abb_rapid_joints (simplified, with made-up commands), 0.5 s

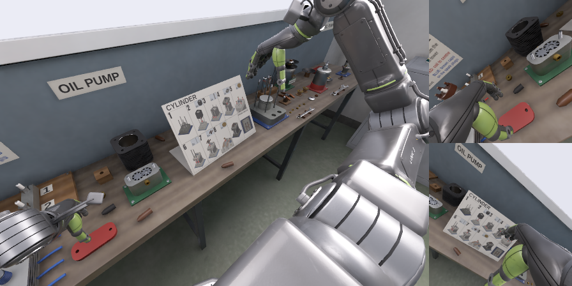R joints 5 88 40 105 91 -98 14, 363 -470 371, 0 0 -100, 100 0 0, 96, tips 15 -12 123, 21 106 124, 4 106 125, -13 107 122, -28 104 102. L joints 75 41 -88 122 40 -85 83, 453 112 91, -1 0 -100, -100 0 1, 66, tips 15 -6 124, 23 -87 125, 6 -87 125, -10 -41 66, -22 -39 59. Torso joints 398. Base. Head -39 43. Camera 85 -53 572, 56 -46 -68, -63 -77 0
T_ROB_R: MoveAbsJ [4.9,88.4,40.3,105.1,90.9,-98.3,14.2], v10, fine, tool0;
T_ROB_R: g_MoveTo 96.0;
T_ROB_R: Set_thumb [14.9,-12.0,123.1];
T_ROB_R: Set_index [21.1,105.6,124.2];
T_ROB_R: Set_middle [3.9,106.3,125.3];
T_ROB_R: Set_ring [-12.6,106.7,121.6];
T_ROB_R: Set_little [-28.1,104.3,102.2];
T_ROB_L: MoveAbsJ [75.3,41.1,-87.7,122.3,40.3,-84.5,82.8], v10, fine, tool0;
T_ROB_L: g_MoveTo 65.6;
T_ROB_L: Set_thumb [14.5,-6.3,124.3];
T_ROB_L: Set_index [23.3,-86.6,125.2];
T_ROB_L: Set_middle [6.4,-87.2,125.3];
T_ROB_L: Set_ring [-10.1,-40.6,65.9];
T_ROB_L: Set_little [-21.6,-39.2,59.4];
Set_torso [398.1];
Set_base [0.0,0.0,0.0];
Set_head [-39.4,43.1];

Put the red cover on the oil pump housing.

T_ROB_L: MoveAbsJ [69.0,41.5,-91.5,119.9,31.8,-81.0,86.5], v150, fine, tool0;
T_ROB_L: g_MoveTo 65.3;
T_ROB_L: Set_thumb [14.6,-6.4,124.3];
T_ROB_L: Set_index [23.3,-86.8,125.2];
T_ROB_L: Set_middle [6.3,-87.4,125.3];
T_ROB_L: Set_ring [-10.1,-40.5,65.4];
T_ROB_L: Set_little [-21.5,-39.3,59.9];
